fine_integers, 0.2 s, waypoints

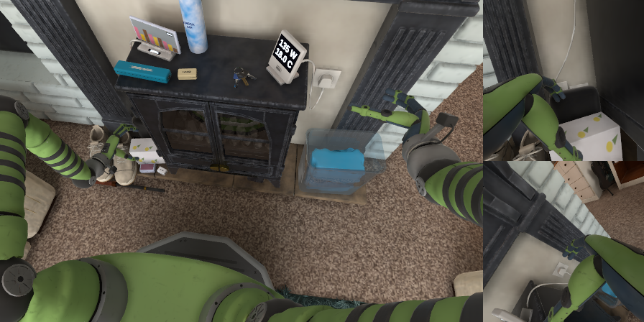R 563 -402 756, 69 67 -29, 60 -75 -29, 118, tips 15 -28 141, 23 110 144, 6 110 144. L 635 366 260, 54 -36 -76, -84 -14 -53, 104, tips 15 18 143, 23 -100 144, 6 -101 144. Camera 122 -171 1260, 44 8 -89, 14 -99 -1
56308,-40154,75617,-20673,-4850,-13571,11810,1509,-2775,14082,2314,11016,14384,615,11043,14375,63452,36575,26037,-20388,19705,-10271,10391,1529,1850,14294,2288,-10020,14407,606,-10062,14363

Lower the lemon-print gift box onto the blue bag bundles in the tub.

56311,-40170,75615,-20663,-4847,-13581,11810,1507,-2774,14083,2316,11015,14384,617,11042,14376,63839,36464,25426,-20383,19702,-10270,10408,1538,1849,14293,2286,-10034,14406,606,-10002,14365
